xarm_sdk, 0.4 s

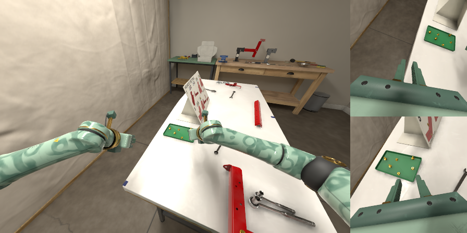R 632 -104 101, 70 13 -70, 19 -98 1, 38. L 543 199 146, 65 -14 -74, -20 -98 1, 18. Base. Head 0 35. Camera 179 0 531, 82 0 -57, 0 -100 0
right.set_servo_cartesian([632.1, -103.8, 100.7, 179.2, -45.6, 11.8])
right.set_gripper_position(296)
left.set_servo_cartesian([542.7, 199.4, 146.1, 179.2, -42.1, -11.1])
left.set_gripper_position(136)
base.move(0.0, 0.0, 0.0)
head.move(0.1, 35.1)

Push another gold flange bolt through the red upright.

right.set_servo_cartesian([701.9, -29.9, 65.1, 178.8, -48.9, 11.6])
left.set_servo_cartesian([542.8, 199.5, 146.0, 179.1, -42.1, -11.0])
base.move(0.2, 0.0, 0.0)
